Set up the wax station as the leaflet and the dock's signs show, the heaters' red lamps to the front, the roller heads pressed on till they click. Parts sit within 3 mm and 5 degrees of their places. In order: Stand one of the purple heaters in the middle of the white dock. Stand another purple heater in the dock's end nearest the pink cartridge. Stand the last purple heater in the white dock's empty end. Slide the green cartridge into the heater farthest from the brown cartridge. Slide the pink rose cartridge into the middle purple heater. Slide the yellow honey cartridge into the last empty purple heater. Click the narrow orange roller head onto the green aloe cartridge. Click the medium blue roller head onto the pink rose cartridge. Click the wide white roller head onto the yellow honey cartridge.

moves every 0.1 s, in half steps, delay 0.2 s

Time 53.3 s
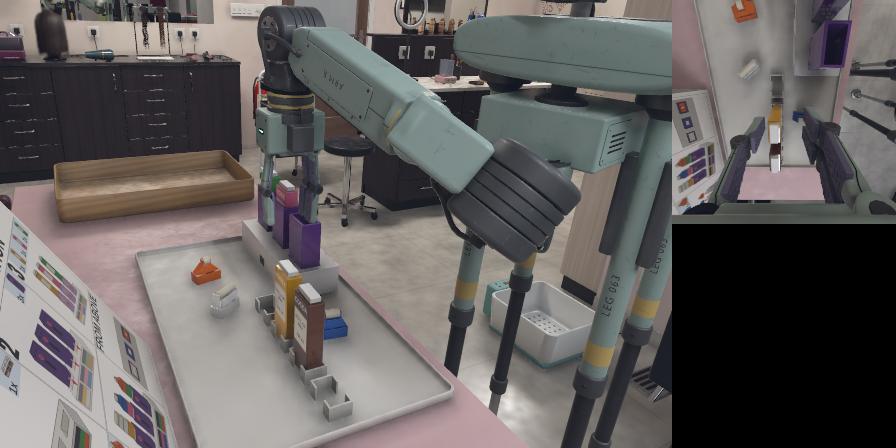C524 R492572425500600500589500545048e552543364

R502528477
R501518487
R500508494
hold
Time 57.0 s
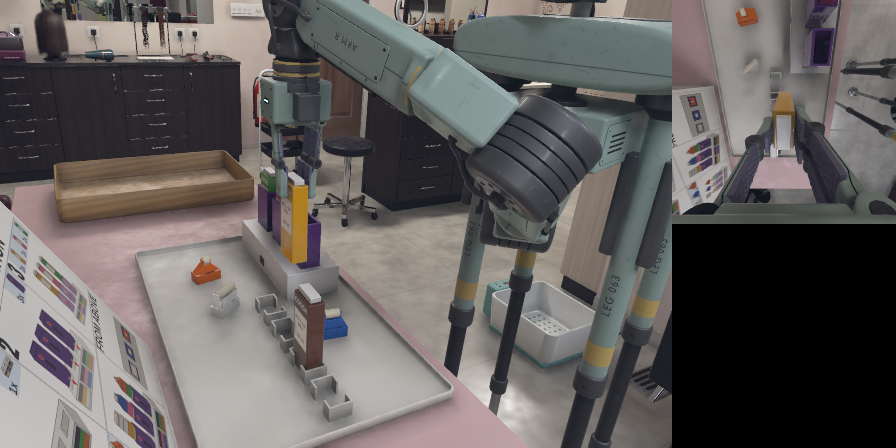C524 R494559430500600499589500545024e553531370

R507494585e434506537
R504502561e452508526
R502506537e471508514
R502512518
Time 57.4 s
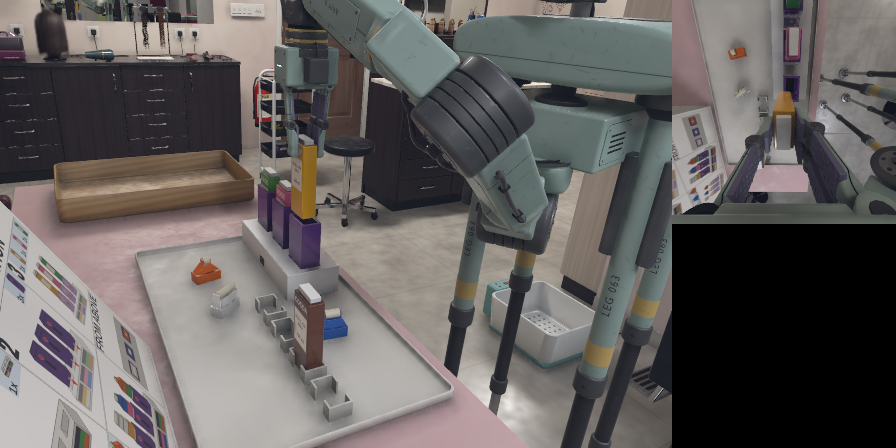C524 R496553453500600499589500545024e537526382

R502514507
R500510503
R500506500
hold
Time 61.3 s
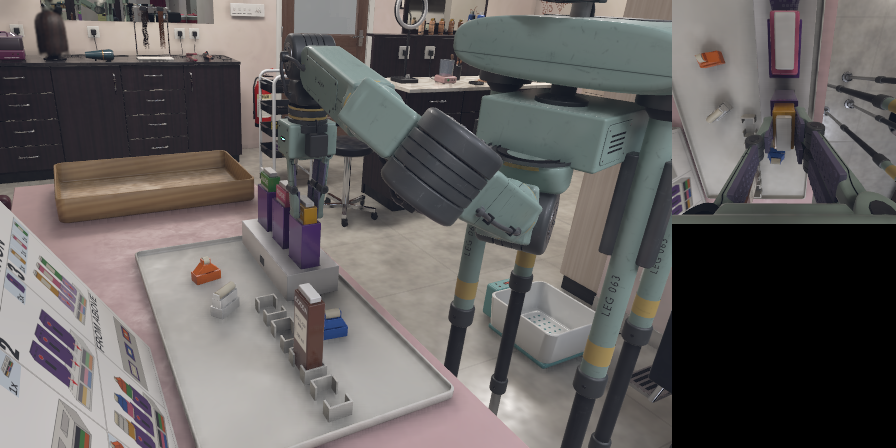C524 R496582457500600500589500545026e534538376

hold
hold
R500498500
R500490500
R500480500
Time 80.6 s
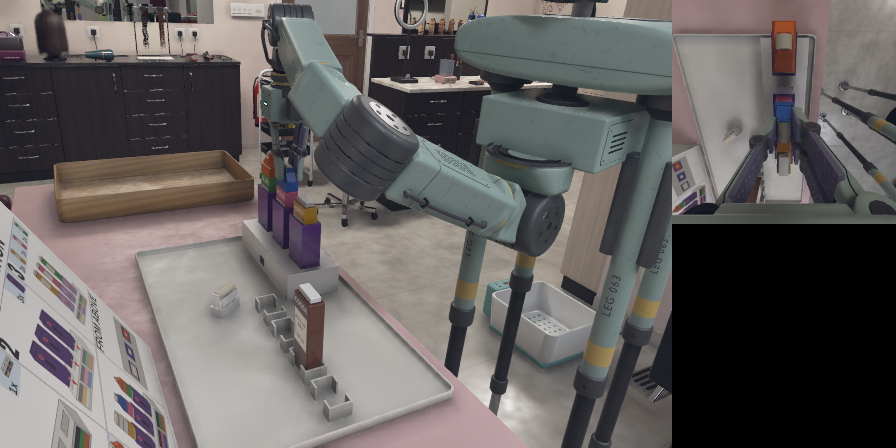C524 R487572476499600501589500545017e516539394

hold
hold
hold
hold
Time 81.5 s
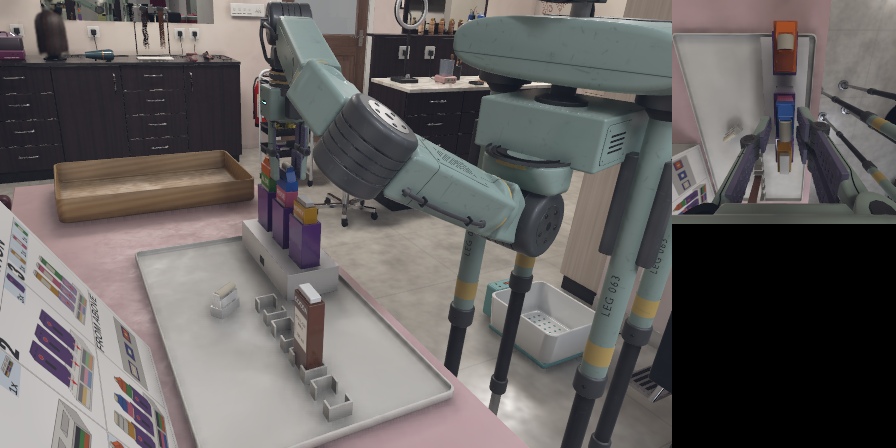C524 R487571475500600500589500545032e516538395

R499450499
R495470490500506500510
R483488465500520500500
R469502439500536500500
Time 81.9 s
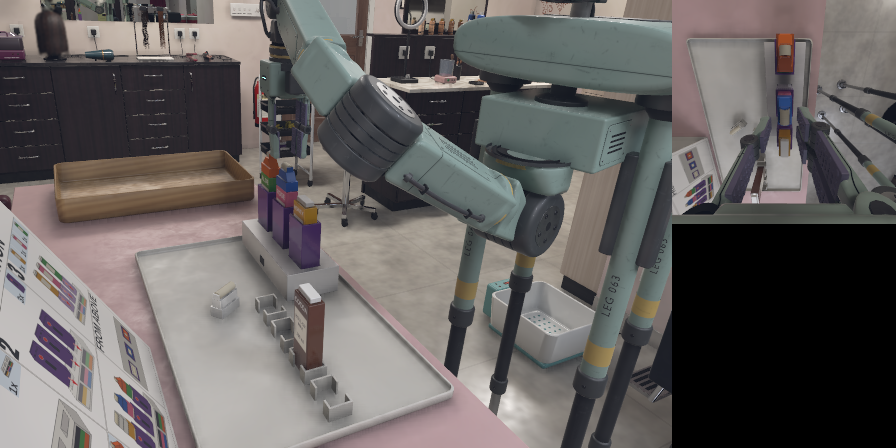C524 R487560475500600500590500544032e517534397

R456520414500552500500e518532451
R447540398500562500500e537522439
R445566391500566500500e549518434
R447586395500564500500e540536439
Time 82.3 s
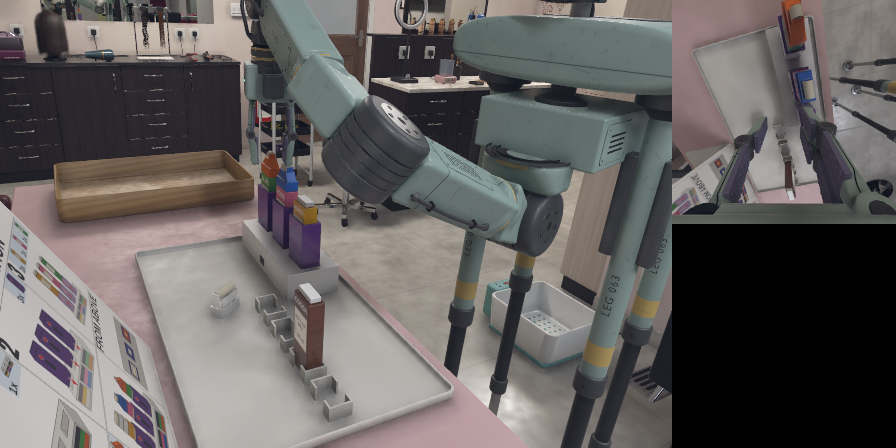C524 R478564458500600500599500510042e521539387

R453598406499558501500e536538446
R463600425499548501500e525544458
R475592450499534501500e520532469
R481586467499524501500e517520478
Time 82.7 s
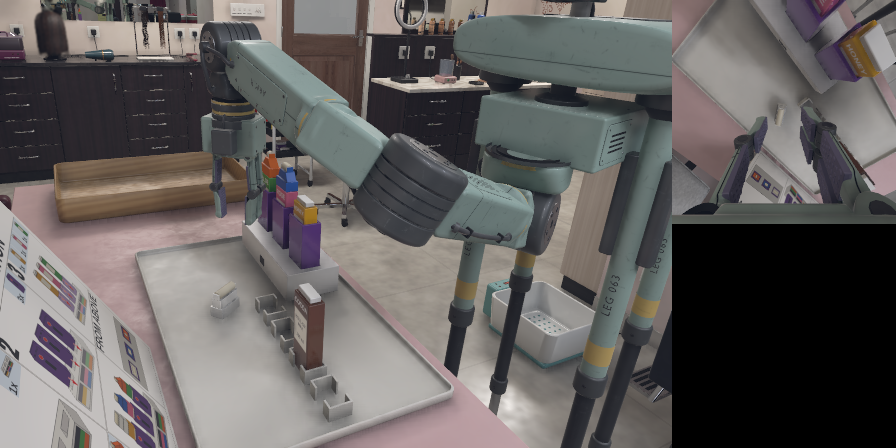C524 R468583438500600500595500469042e528547376

R489570479499514501500e513512485
R495554487500508500500e505522488
R498532496e501518493
R500520500
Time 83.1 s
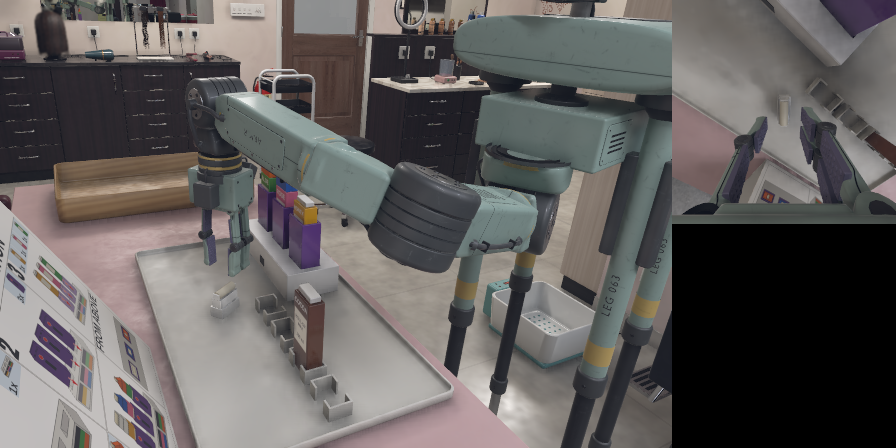C524 R465598433500600500591500458042e531552372

R500512500
hold
hold
hold
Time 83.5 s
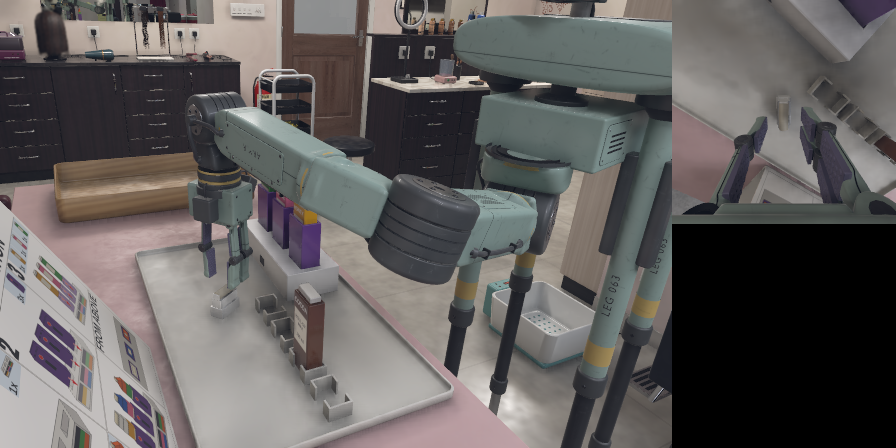C524 R465602433500600500590500457042e531553372

R499508501
R499518501
R501534501
R501546501500500500483
R500542500
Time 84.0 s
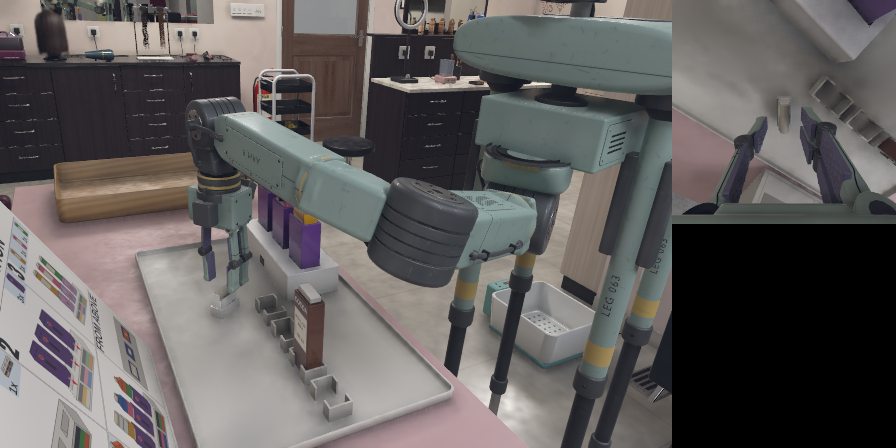C524 R465604433500600500590500457042e531554372

R500526500
R500510500
hold
hold
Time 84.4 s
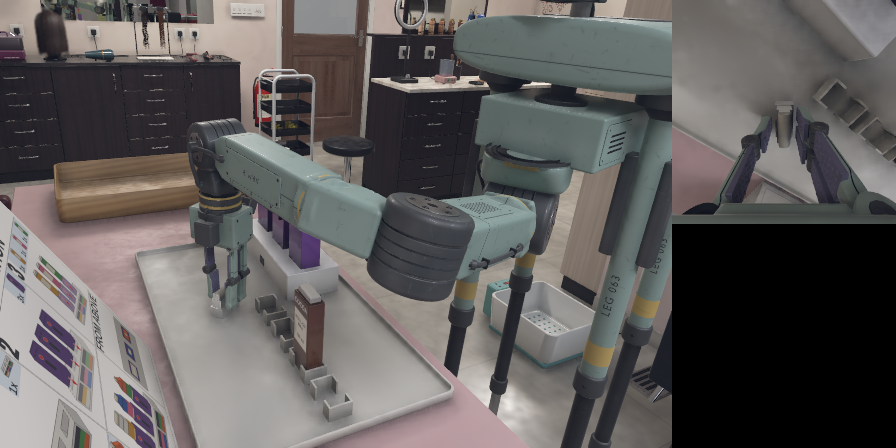C524 R465611433500600500590500457025e530558371

hold
R500500500
hold
hold
R500500500500500500483
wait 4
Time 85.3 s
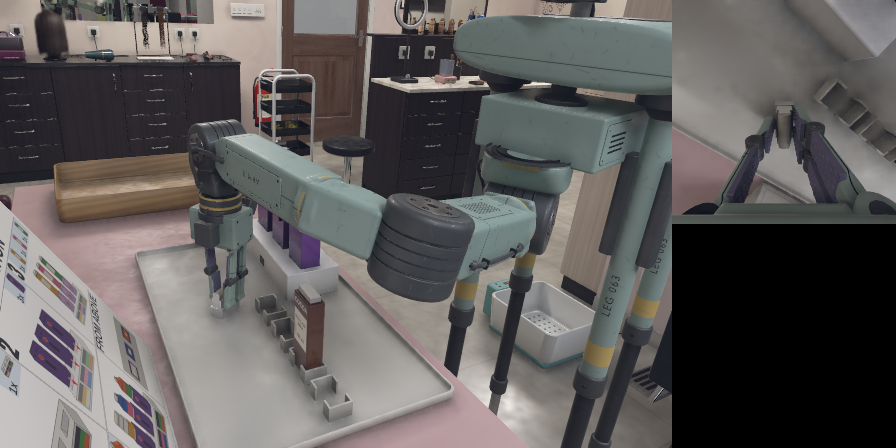C524 R465611433500600500590500457018e530558371

hold
R500496500
R500488500
R500466500
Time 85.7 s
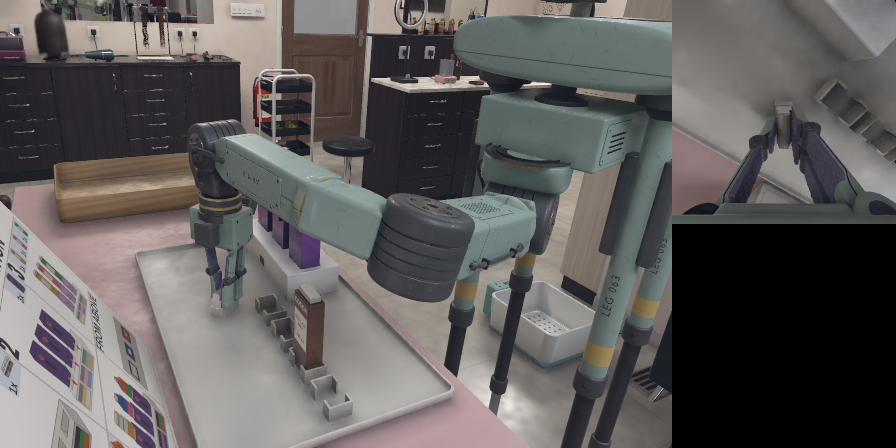C524 R465611433500600500590500457017e530558371

R500440500
R506418505500496500500
R516408512500488500500
R535402527500472500500
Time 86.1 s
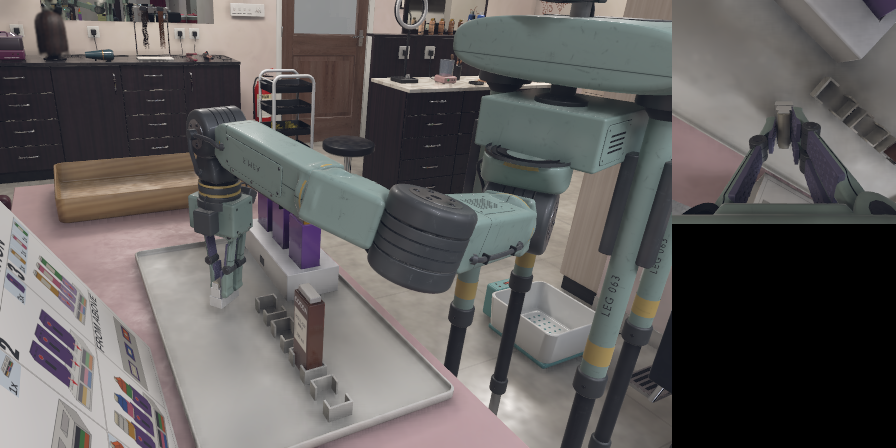C524 R465602433500600500591500458017e531552372

R557404544500452500500
R576402559500436500500
R582404564501430499500e519436523
R581414563501430499500e512452522
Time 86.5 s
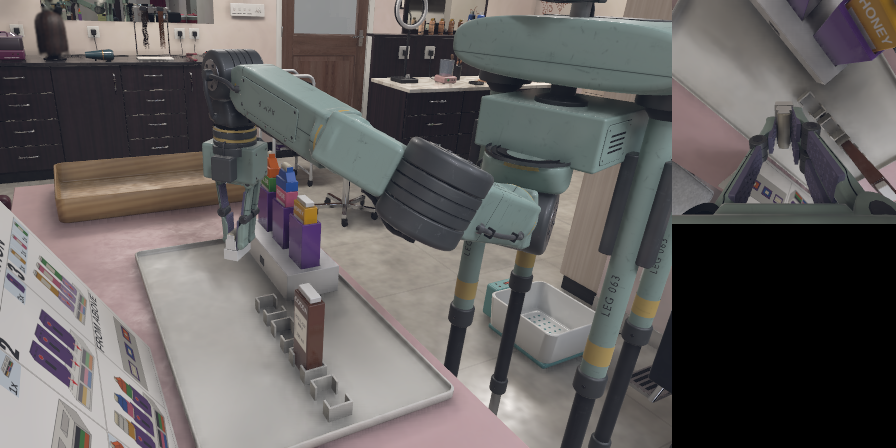C524 R474582440499600500598501482017e535538375

R575434557500436497500e501468520
R562456548500446497500e496480516
R546480536501462499500e489498509
R526500519501478499500e489510501
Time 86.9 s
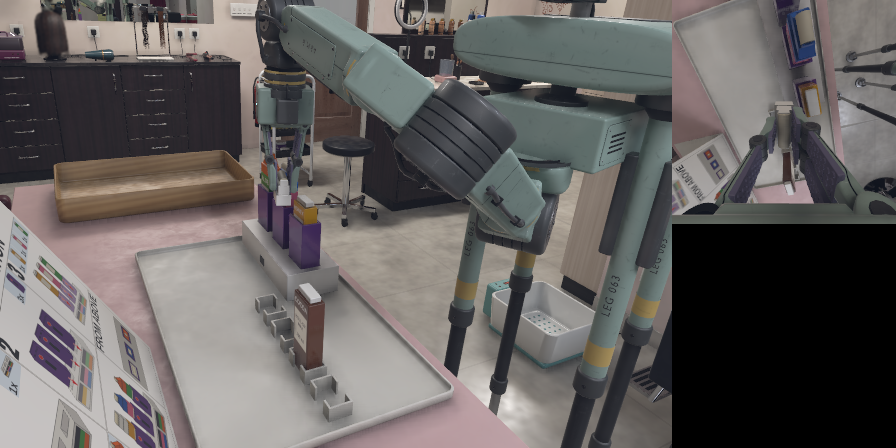C524 R489566451499600500597501525017e537530379

R515508511501488499500
R506510505501494499500
R501508501
hold
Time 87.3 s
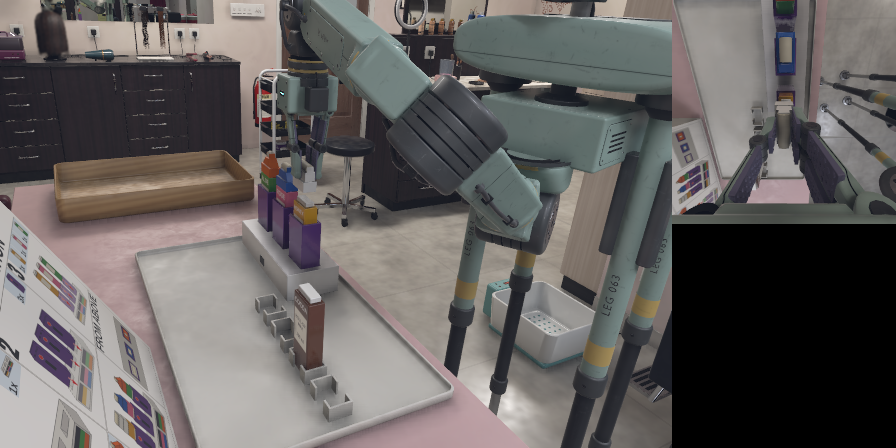C524 R496564457500600500590500544017e535530380

R499502499
R500502500
hold
hold
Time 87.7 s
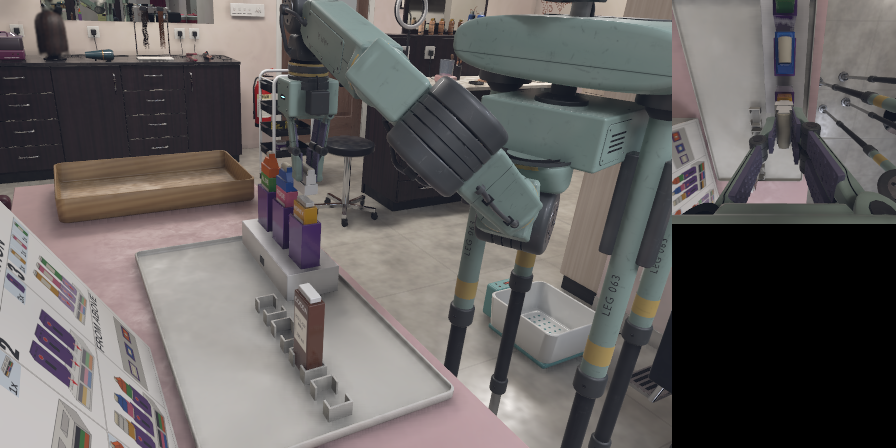C524 R496565457500600500589500545017e536531380

hold
R500508500
R501514501
R501516501
R500514500
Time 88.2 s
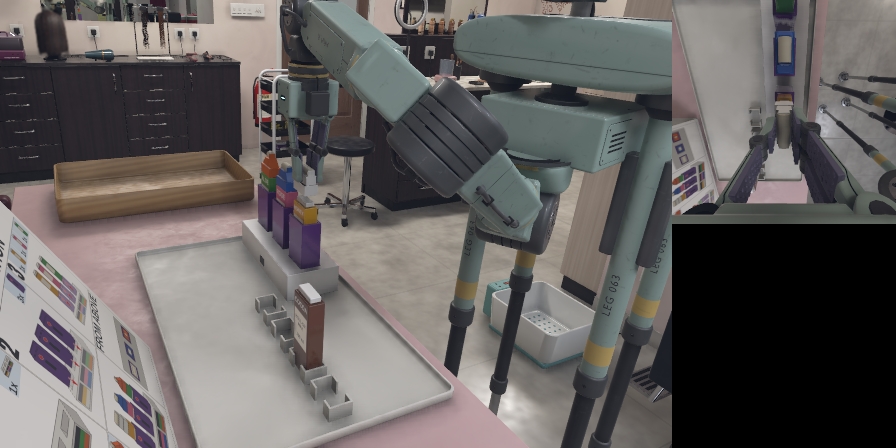C524 R496567457500600500589500545017e535532379

R500514500
R500514500
hold
hold
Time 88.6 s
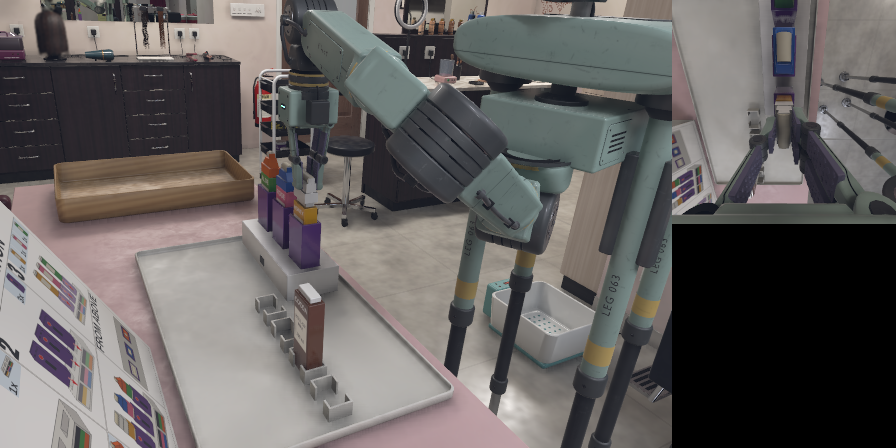C524 R496570457500600500589500545017e535533379

R500500500
hold
R500502500
R500510500
R500518500
R500524500
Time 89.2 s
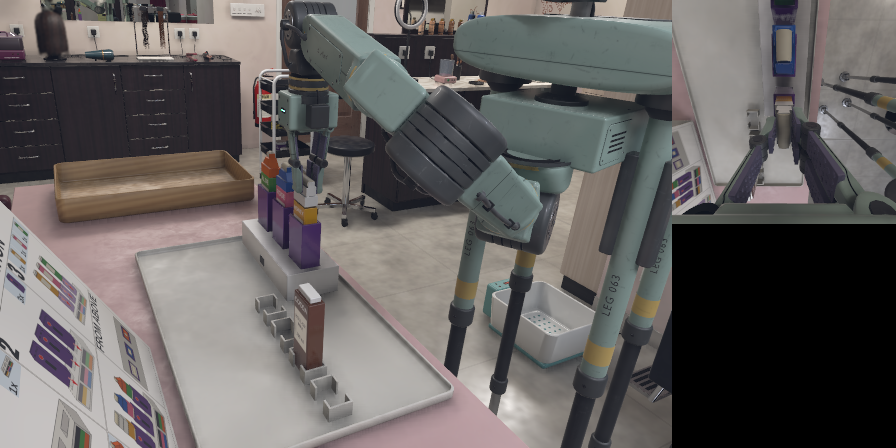C524 R496571457500600500589500545017e535533378

R499530499
hold
hold
hold
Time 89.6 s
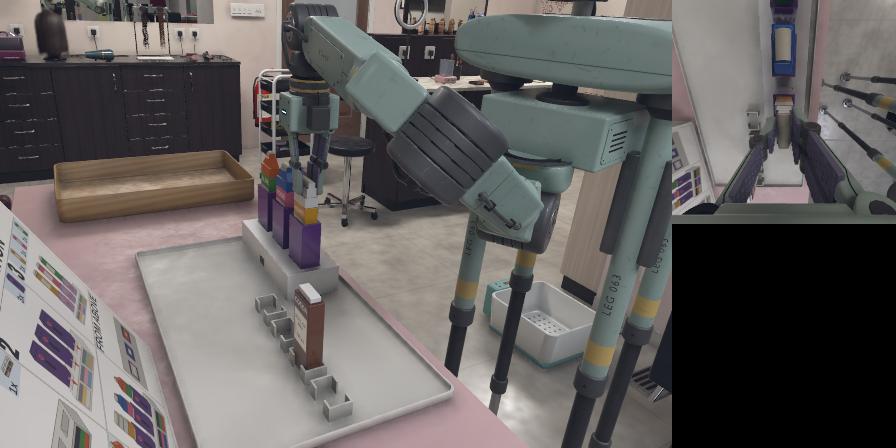C524 R497572457499600500589500545018e535533378

R499514499
R499504499499500499515
hold
R500502500
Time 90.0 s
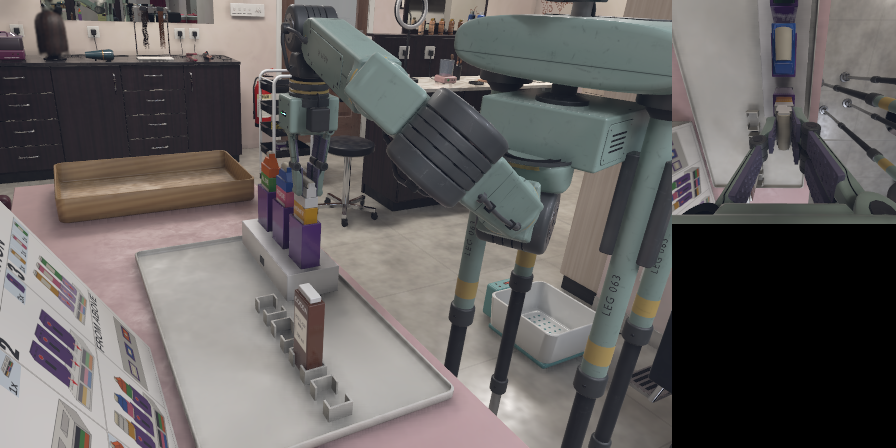C524 R497572457500600500589500545017e535533378

hold
hold
R500504500
R500502500
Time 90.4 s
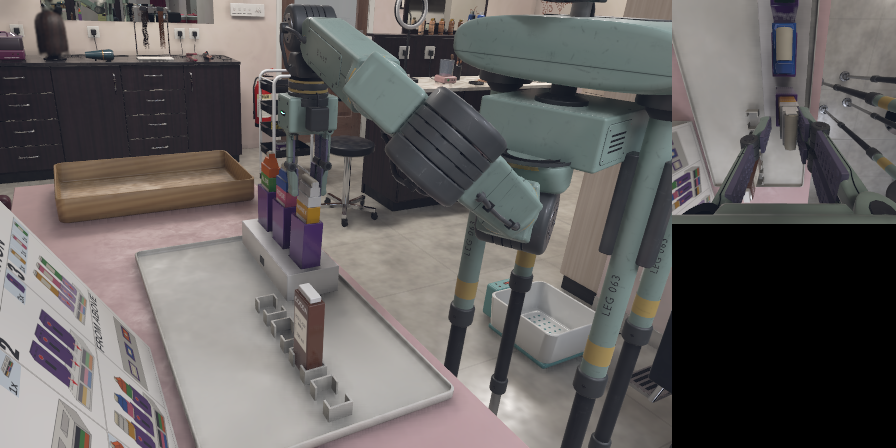C524 R496571457500600500589500545032e535533378

R500494500
R500482500
R500454500
R501434501500500500540
R503438508500500500540
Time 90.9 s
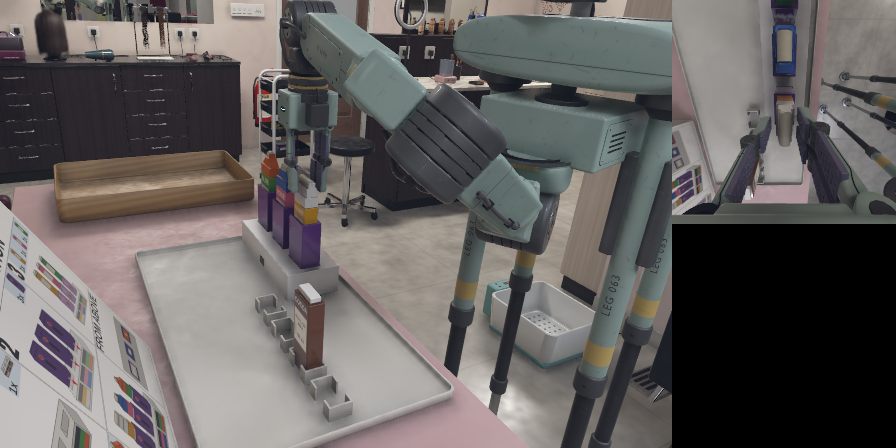C524 R496567457500600500589500545032e536531379

R509454519500500500540
R523476543500500500540e476492527
R536492565e458500537
R536500571e455502540
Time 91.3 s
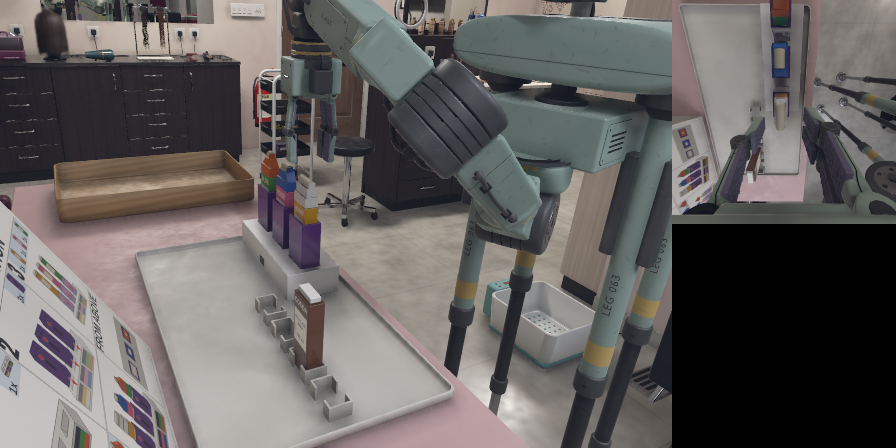C524 R498557460500600500589500545053e536527383

R531500561e457506539
R523500543e466508528
R514502526
R506500514
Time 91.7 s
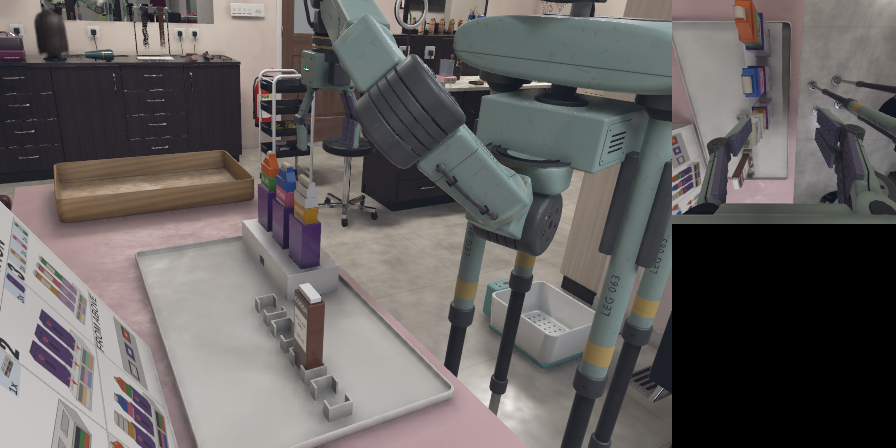C524 R505556473500600500589500545080e527527391

R503500506
hold
hold
hold
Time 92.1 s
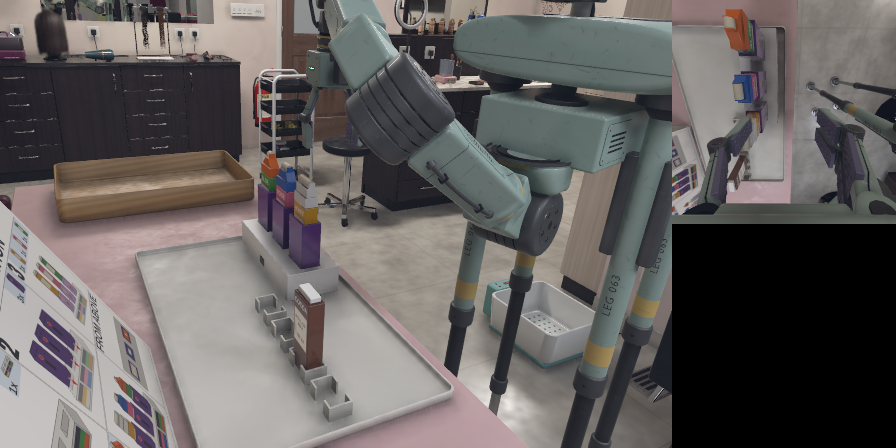C524 R506556476500600500589500545080e525527393

hold
hold
hold
hold
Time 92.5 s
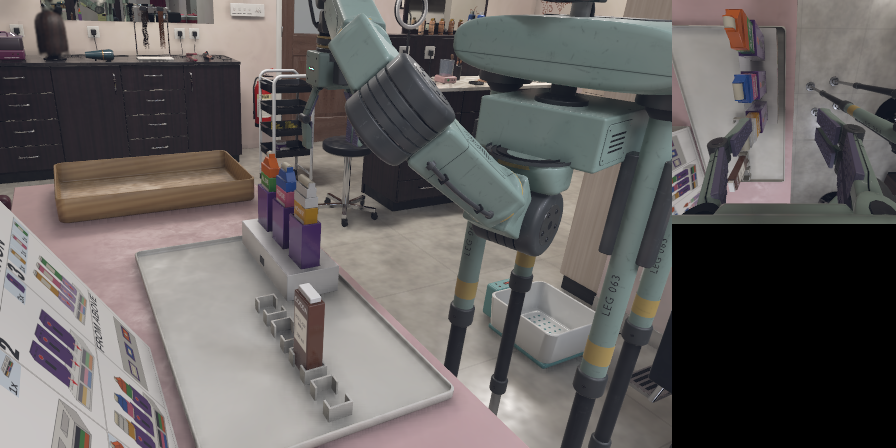C524 R506556476500600500589500545080e525527393

hold
hold
hold
hold
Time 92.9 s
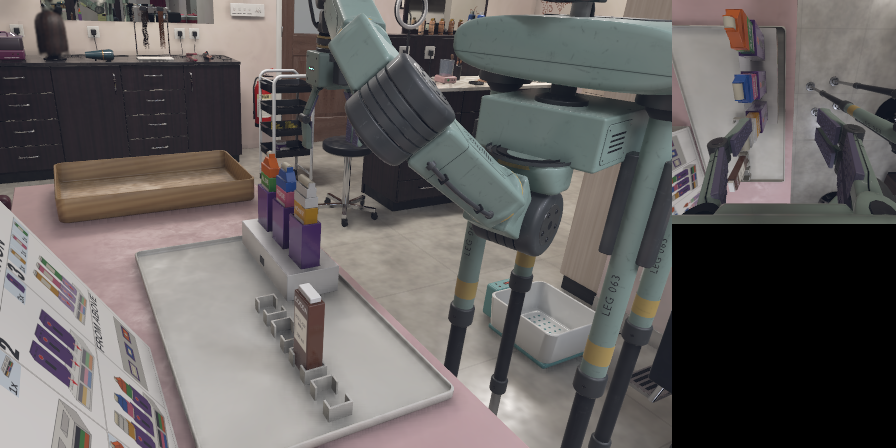C524 R506556476500600500589500545080e525527393

done
